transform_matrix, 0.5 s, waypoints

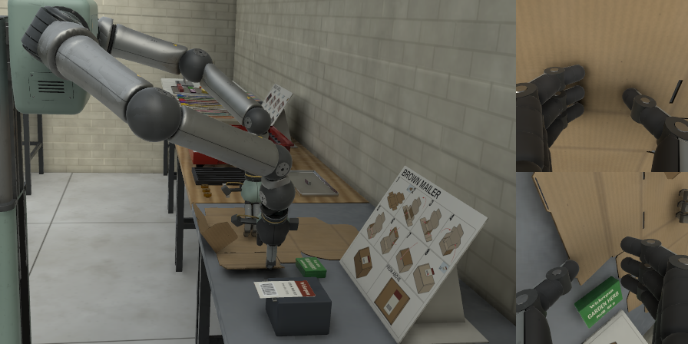R 558 -253 862, 9 59 -80, 10 80 59, 44, tips 0 -34 146, 23 28 147, 0 28 147, -23 28 147. L 567 33 820, 0 1 -100, -1 100 1, 40, tips 0 31 145, 23 -26 146, 0 -26 146, -23 -27 146. Base. Camera 252 -1653 1415, 18 95 -24, 98 -17 5
right matrix: -0.991 0.104 0.089 0.558 0.136 0.797 0.588 -0.253 -0.010 0.595 -0.804 0.862; gripper: 0.044; thumb: 0.000 -0.034 0.146; index: 0.023 0.028 0.147; middle: 0.000 0.028 0.147; ring: -0.023 0.028 0.147
left matrix: -1.000 -0.008 0.002 0.567 -0.008 1.000 0.007 0.033 -0.002 0.007 -1.000 0.820; gripper: 0.040; thumb: 0.000 0.031 0.145; index: 0.023 -0.026 0.146; middle: 0.000 -0.026 0.146; ring: -0.023 -0.027 0.146
base: 0.000 0.000 0.000

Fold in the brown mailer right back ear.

right matrix: -0.991 0.095 0.092 0.558 0.132 0.721 0.681 -0.217 -0.002 0.687 -0.727 0.898; gripper: 0.027; thumb: 0.000 -0.016 0.142
left matrix: -1.000 -0.003 -0.003 0.562 -0.003 1.000 0.018 0.035 0.003 0.018 -1.000 0.800; gripper: 0.054; thumb: 0.000 0.030 0.145; index: 0.023 -0.048 0.149; middle: 0.000 -0.043 0.149; ring: -0.023 -0.039 0.148
